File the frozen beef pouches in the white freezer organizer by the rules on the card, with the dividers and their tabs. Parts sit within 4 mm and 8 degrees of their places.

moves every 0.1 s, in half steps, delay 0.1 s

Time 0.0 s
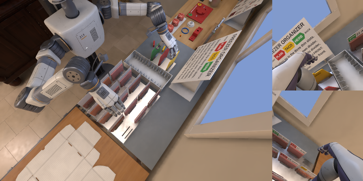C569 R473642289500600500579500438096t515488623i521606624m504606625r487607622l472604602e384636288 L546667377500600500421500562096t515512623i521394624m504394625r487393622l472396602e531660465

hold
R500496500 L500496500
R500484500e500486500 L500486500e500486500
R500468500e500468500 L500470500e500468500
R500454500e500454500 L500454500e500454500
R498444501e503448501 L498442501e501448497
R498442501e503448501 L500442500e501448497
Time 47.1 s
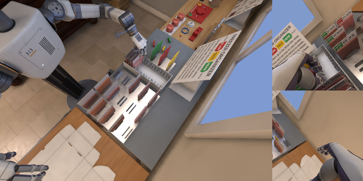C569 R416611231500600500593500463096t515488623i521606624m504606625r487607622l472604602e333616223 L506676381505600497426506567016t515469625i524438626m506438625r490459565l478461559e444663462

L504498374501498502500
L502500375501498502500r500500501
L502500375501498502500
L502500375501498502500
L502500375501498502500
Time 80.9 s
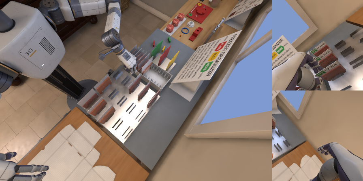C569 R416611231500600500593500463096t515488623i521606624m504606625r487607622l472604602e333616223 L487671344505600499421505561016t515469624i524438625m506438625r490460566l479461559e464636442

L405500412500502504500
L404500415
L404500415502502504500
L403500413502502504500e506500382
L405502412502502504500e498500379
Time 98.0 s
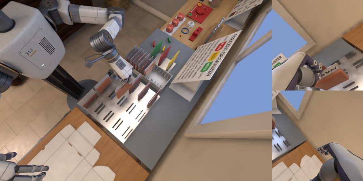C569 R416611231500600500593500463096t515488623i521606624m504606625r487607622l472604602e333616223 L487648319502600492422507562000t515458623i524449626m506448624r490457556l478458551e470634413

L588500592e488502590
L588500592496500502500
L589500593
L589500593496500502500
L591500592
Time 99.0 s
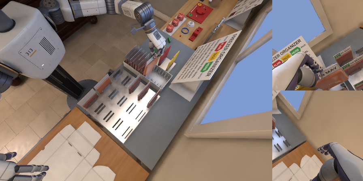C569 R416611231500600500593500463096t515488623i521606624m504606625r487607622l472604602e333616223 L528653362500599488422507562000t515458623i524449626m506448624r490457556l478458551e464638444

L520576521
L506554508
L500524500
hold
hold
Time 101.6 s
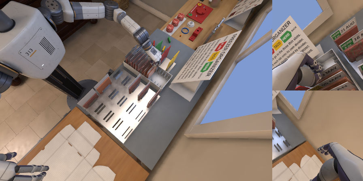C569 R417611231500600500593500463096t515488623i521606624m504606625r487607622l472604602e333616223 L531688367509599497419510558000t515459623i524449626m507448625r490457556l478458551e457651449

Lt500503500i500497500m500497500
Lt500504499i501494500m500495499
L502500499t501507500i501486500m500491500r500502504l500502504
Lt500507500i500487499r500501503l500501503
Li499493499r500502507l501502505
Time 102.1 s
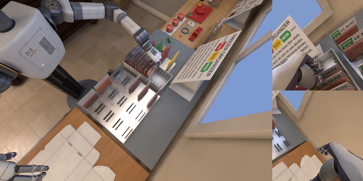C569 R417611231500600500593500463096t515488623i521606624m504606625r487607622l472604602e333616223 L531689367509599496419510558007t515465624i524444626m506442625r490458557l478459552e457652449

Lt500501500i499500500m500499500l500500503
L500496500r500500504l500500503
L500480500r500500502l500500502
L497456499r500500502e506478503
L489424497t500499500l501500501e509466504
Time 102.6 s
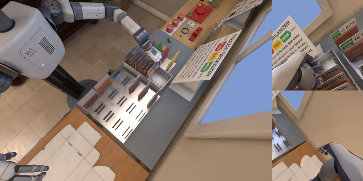C569 R416611231500600500593500463096t515488623i521606624m504606625r487607622l472604602e333616223 L531688367509599496419510558016t515469624i523438626m506438625r490459564l478460557e458651449

L473410491l501500501
L439424482501502502500
L409458473502502504500l500501501
L392484466503504505500
L387496464
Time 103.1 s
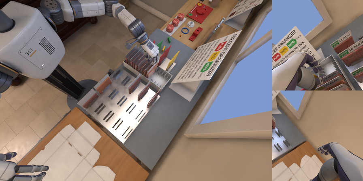C569 R416611231500600500593500463096t515488623i521606624m504606625r487607622l472604602e333616223 L521672364509600497419509558015t515468624i523438626m506438625r490460566l479461559e459645451

L386500462503504505500
L384500463501502506500
L386500462501502506500e507502487
L386502462503504505500
L386500462503504505500
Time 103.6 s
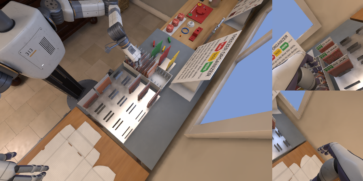C569 R416611231500600500593500463096t515488623i521606624m504606625r487607622l472604602e333616223 L494671355505600498420506560015t515468624i523438626m506438625r490460566l479461559e458647450

L386500462503504505500
L386500462
L384502463503504505500
L387508464
L392516466503502505500
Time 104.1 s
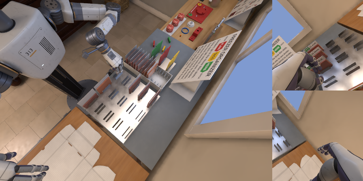C569 R416611231500600500593500463096t515488623i521606624m504606625r487607622l472604602e333616223 L466671346502600499422502562015t515468624i523438626m506438625r490460566l479461559e462649440

L400532469502502504500e510526427
L414542473e503530437
L438540480
L462528488
L484514495
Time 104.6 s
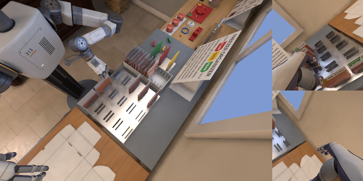C569 R416611231500600500593500463096t515488623i521606624m504606625r487607622l472604602e333616223 L444678339501600500423500563015t515468624i523438626m506438625r490460566l479461559e464655424

hold
hold
L500500500
hold
hold
L500502500
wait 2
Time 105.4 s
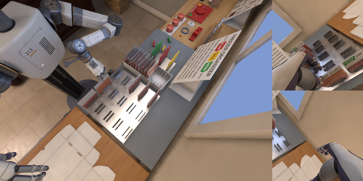C569 R416611231500600500593500463096t515488623i521606624m504606625r487607622l472604602e333616223 L442680338500600500423500563015t515468624i523438626m506438625r490460566l479461559e464657422

hold
L502520499
L504540498t500496500i500505500m500505500
L504550498
L502542499t500496500i500506499m500505500
L500526500t500497500i500506499m500505500
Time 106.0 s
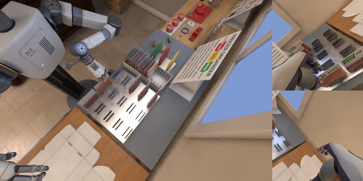C569 R416611231500600500593500463096t515488623i521606624m504606625r487607622l472604602e333616223 L442686338500600500423500563009t515465624i524442626m507442625r490460566l479461559e462660424

L500510500500502500500t500497500i500505500m500505500
Lt500497500i500504500m500505500
Lt500496500i500503500
Lt500493498i499504499m499503498
Lt503476489i497511495m499511493r500500498l500499498
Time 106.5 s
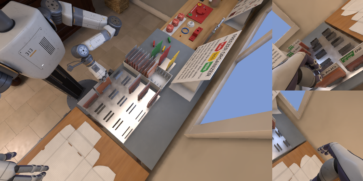C569 R416611231500600500593500463096t515488623i521606624m504606625r487607622l472604602e333616223 L442689338500600500423500564000t515462625i524448626m507448626r490460566l479461559e461661426

Lt505462478i495519490m498518488r500500497l501500497
Lt506460474i494521488m497520487r500500497l501499497
Lt506460474i494522488m496521487r500500497l501499498
Lr500500497l501500498
Lt506460475r500500497l500500498
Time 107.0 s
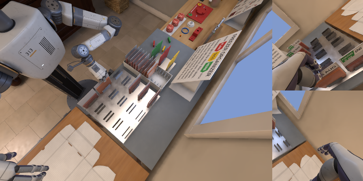C569 R416611231500600500593500463096t515488623i521606624m504606625r487607622l472604602e333616223 L442689338500600500423500564000t515459623i524449625m507449625r490460562l479460556e461661426

Lr500500497l500500498
hold
L500498500r500499497l500499498
L500492500
L500474500497500499500
L500452500r499499499l500499499
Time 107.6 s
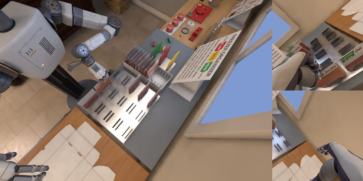C569 R417611231500600500593500463096t515488623i521606624m504606625r487607622l472604602e333616223 L442689338500600500423500564000t515459623i524449625m507449625r490459557l479459552e461661426

L504420503495500496500e520458483
L513392504495500494500e527440482
L534384509495500494500r500498499e524434503
L557392515495500496500e516438526
L584414524495498498500e504450559
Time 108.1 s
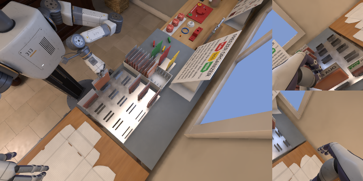C569 R416611231500600500593500463096t515488623i521606624m504606625r487607622l472604602e333616223 L445670339504600496423505564000t515459623i524449625m507449625r490458556l478458551e466652423

L600434527
L612452530496500502500
L617460529496500502500
L619464530496500502500
L617464529496500502500
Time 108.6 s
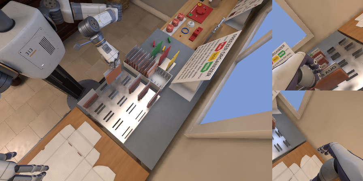C569 R417611231500600500593500463096t515488623i521606624m504606625r487607622l472604602e333616223 L469655345503600493423507563000t515459623i524449625m507449625r490457556l478458551e465643438

L618464531496500502500
L618464531496498502500
L615464530496498502500
L617464529
L619466530496500502500
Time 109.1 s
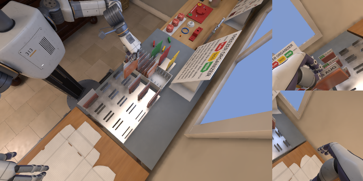C569 R417611231500600500593500463096t515488623i521606624m504606625r487607622l472604602e333616223 L496647352501600491423507563000t515459623i524449625m507449625r490457556l478458551e463640444

L619474530
L618492531496498502500
L612514530
L599550525497498499500e502512487
L580580519497500499500e499522494
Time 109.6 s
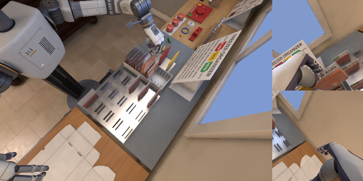C569 R417611231500600500593500463096t515488623i521606624m504606625r487607622l472604602e333616223 L525643359499599488422506562000t515459623i524449625m507449625r490457556l478458551e465637439

L552602513
L529604508
L510582502
L500554500
L497524499
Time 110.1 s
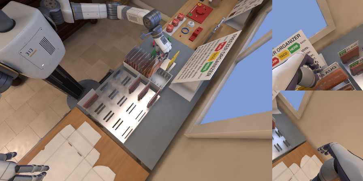C569 R417611231500600500593500463096t515488623i521606624m504606625r487607622l472604602e333616223 L537664362499599487422507562000t515459623i524449625m507449625r490457556l478458551e464644439

hold
hold
hold
L497510508497500499500
L497520515496498497500
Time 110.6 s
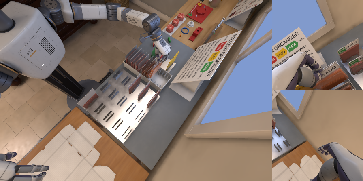C569 R417611231500600500593500463096t515488623i521606624m504606625r487607622l472604602e333616223 L537667362499599487422507562000t515459623i524449625m507449625r490457556l478458551e463646440

L499526519
L502524512
L507526510
L506530508
L505530506
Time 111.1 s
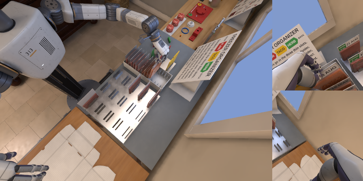C569 R417611231500600500593500463096t515488623i521606624m504606625r487607622l472604602e333616223 L537673365501599486422509561000t515459623i524449625m507449625r490457556l478458551e461649443

L502526504502500499500
L501516502
hold
hold
hold
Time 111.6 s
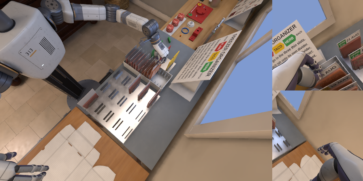C569 R417611231500600500593500463096t515488623i521606624m504606625r487607622l472604602e333616223 L538678366501599487422509562000t515459623i524449625m507449625r490457556l478458551e460651443

L492516493507500492500
L485534483513500486500t507461475m497521485
L480548479515500485500
L486544482511500490500
L493536490506500495500
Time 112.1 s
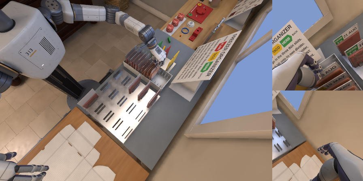C569 R416611231500600500593500463096t515488623i521606624m504606625r487607622l472604602e333616223 L536685364508599494422510562000t515459623i524449625m507449625r490457556l478458551e460653443

L498526496t505469484i495517492m498516490
L499514498t501489496i498506498m499506497
L502504499t500501500i500499500m500499500
L501500497t500503500i500497500m500497500
Lt500504500i500495500m500495500
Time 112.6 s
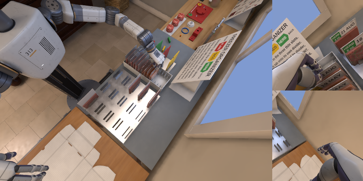C569 R416611231500600500593500463096t515488623i521606624m504606625r487607622l472604602e333616223 L535689363510599495423510562000t515461624i524448626m506448625r490457556l478458551e459656443

Lt500508500i501489500m500490500r500502504l501502502
Li500492500m500492500r500501503l500501503
Lr500502506l500502506
L500488500t500500501m500499500r500501504
L500468500r500500504l500500503
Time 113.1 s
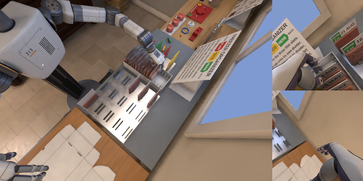C569 R416611231500600500593500463096t515488623i521606624m504606625r487607622l472604602e333616223 L535689363510599496423510562016t515469624i524438625m506438625r490459561l478460556e459656442

L494440489r500500502l501500502e512474496
L485420472502500504500r500500502e519464484
L469426444503500505500r500500502e524466465
L451454415505502509500r500500502l500500501
L442488397506502511500r500501501
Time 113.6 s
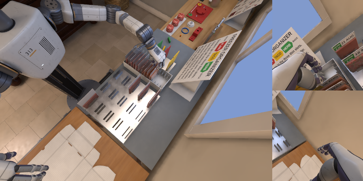C569 R416611231500600500593500463096t515488623i521606624m504606625r487607622l472604602e333616223 L531675356508600496422508563015t515468625i524438625m506438625r490459565l479461559e462650439

L437502388506502511500r500501501
L439514392505500509500
L442524402502500508500
L451530419
L466528443
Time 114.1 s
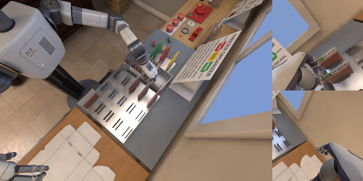C569 R416611231500600500593500463096t515488623i521606624m504606625r487607622l472604602e333616223 L517677331500600500423500563015t515468625i524438625m506438625r490460566l478461559e466651422

L482520469
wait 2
L500500500
hold
L500504500
L501520502
